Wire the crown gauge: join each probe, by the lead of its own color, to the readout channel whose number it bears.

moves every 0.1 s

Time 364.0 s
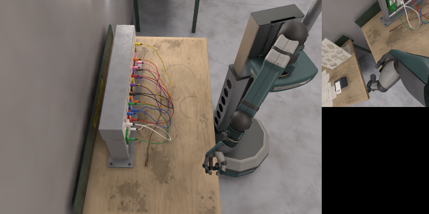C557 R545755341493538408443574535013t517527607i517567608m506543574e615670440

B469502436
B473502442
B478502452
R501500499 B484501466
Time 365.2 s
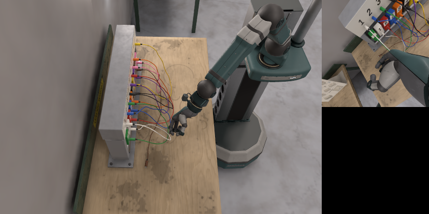C557 R513755379474538411451574546013t517527607i517567608m506543574e602670461

R500501499 B500500500
R498508496501497502500
R496517492503494504500
R493527487505490507500
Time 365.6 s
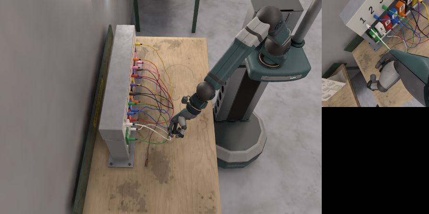C557 R513759377476539411447572545013t517527607i517567608m506543574e600672459

R492534483506488509500
R490537482506487510500
R490537482507487510500
R489537482507487510500
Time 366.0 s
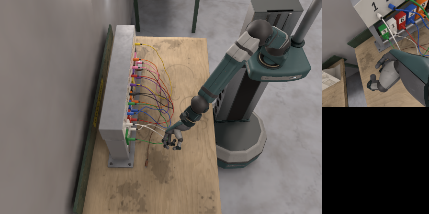C557 R509774370487545412430559540013t517527607i517567608m506543574e592683452

R488538482507488511500
R487539484507488511500
R486540487507488511500
R484541492507489511500
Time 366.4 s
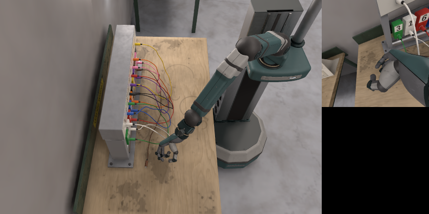C557 R504791363495553415416543532013t517527607i517567608m506543574e585698445

R482542498508490512500
R480541508508491512500
R479539518509492512500
R479535528510493512500
